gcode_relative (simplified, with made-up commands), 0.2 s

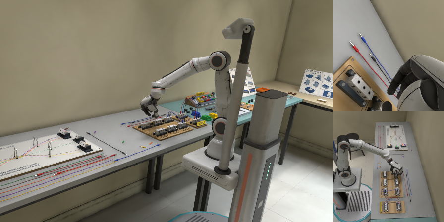R 602 1 78, -5 -46 -89, 100 -6 -2, 6, tips 24 47 155, 25 87 157, 9 62 105, -14 57 94, -30 55 85. Base. Camera -763 1511 785, 61 -73 -31, -74 -66 12

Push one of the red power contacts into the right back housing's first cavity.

G91 G1 X23.6 Y24.3 Z-4.4 A8.1 B-0.6 C1.2 S5.8
